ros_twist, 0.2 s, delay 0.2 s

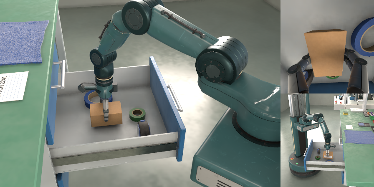R 585 -31 58, 3 2 -100, 68 -73 0, 65, tips 0 -41 122, 10 39 123, -10 39 123. Camera 7 592 751, 46 -67 -59, -82 -57 0

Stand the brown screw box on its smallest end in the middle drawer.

twist: {linear: {x: 0.000, y: 0.001, z: -0.022}, angular: {x: 0.00, y: 0.00, z: 0.00}}
gripper: {position: 0.050}
thumb: {thumb_x: 0.000, thumb_y: 0.000, thumb_z: 0.000}
index: {index_x: 0.000, index_y: 0.000, index_z: 0.000}
middle: {middle_x: 0.000, middle_y: 0.000, middle_z: 0.000}
